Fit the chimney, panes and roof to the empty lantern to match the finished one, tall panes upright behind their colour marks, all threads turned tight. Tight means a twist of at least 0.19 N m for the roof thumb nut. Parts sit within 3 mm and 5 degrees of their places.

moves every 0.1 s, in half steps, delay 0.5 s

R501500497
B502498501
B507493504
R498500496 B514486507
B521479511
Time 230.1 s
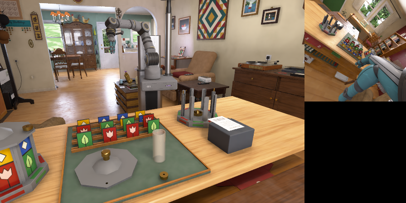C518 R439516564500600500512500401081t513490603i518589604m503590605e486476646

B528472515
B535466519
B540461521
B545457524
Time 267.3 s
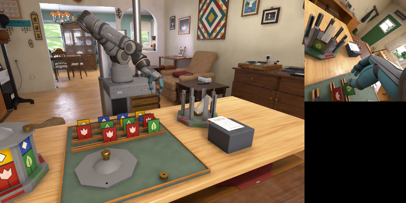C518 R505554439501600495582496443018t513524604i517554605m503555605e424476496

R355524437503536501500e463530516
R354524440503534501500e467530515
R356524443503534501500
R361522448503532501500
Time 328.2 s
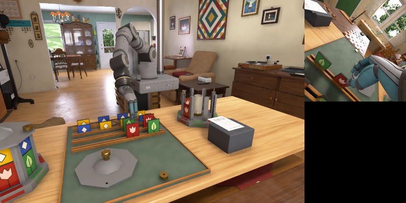C518 R483569411500600501537501407018t513524604i518554605m504554605e472491506

R502506499
R502512499t499503500i500499501m499497500
R503524501498498501500t499506500i500497501m499495500
R503532501i500496500m500495500
R504534503t500505500i500494500m500495500
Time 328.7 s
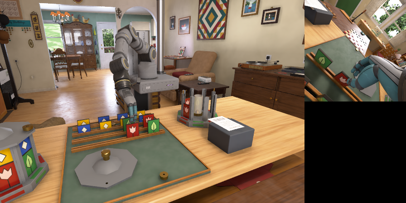C518 R483572411500600501536501407018t513524604i518554605m504554605e472492505

R503528501t500505500i500494500m500495500
R503518501t500505500i500494500m500495500
Rt500505500i500493500m500495500
Rt501503499i500497499m500499499
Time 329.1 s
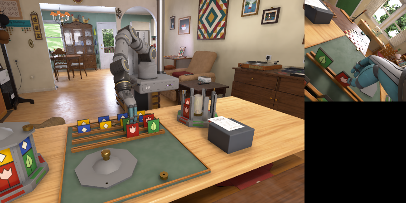C518 R483574411500600500537500407012t512527605i518553606m503551605e472493505

Rt501508496i499495497m500498498
Rt502513494i499494496m500497497
Ri499493497
hold
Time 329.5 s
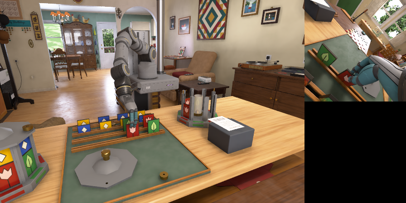C518 R483578411500600500537500407002t512531605i518547606m503546606e471495504

Rt501511496
R500498500m501496499
R500490500
R500480500
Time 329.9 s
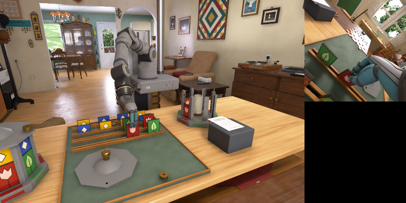C518 R484578411500600500537500407001t513533604i518546605m503546605e471495504

R500458500
R503438501
R506412504499502498500
R514394509499506498500
R531390520500512500500
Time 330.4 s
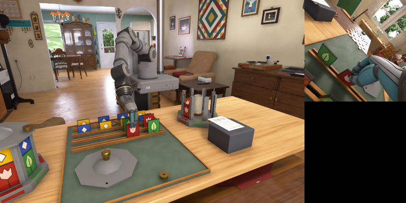C518 R484578411500600500537500407001t512533604i517546605m503546605e471495504

R553396533500522500500
R580412551501532502500
R600426563501542502500
R615438576501548502500
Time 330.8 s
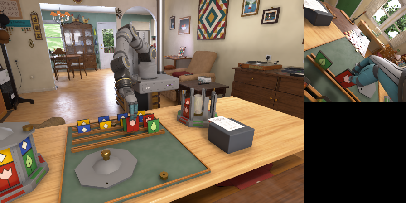C518 R484568411500600500537500407000t512533604i517546605m504546605e472491506

R623444578498552501500
R625446582498556501500
R627448581497556499500
R628450583497556499500
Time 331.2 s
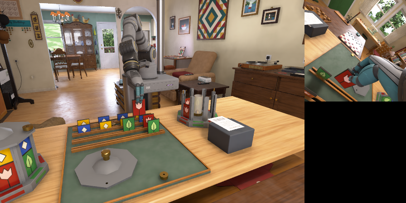C518 R492553417500600500526500403000t512533604i517546605m504546605e479478512

R630452582497556499500e566480567
R630458582498558501500
R630466582498558501500
R632476583496558502500
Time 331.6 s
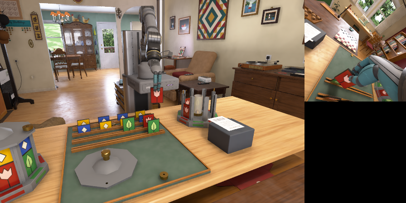C518 R511545429498600500499500400000t512533604i517546605m504546605e498465524

R632484583496558502500
R633490584498556501500
R633494584498556501500
R628498583498554501500
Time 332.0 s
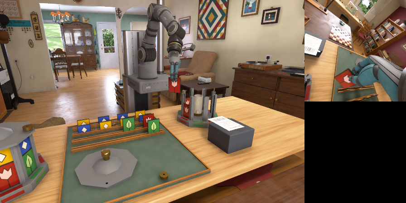C518 R530538442499600500470499405000t512533604i517546605m504546605e510461535

R622500579498552501500
R604500568500546500500
R587502556500538500500
R565508543500528500500
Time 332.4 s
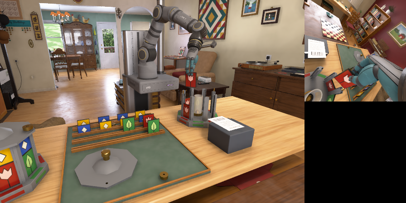C518 R550535455498600498443497418000t512533604i517546605m504546605e519463539

R545516531500520500500
R524522517m500495497
R511524508
R501520502
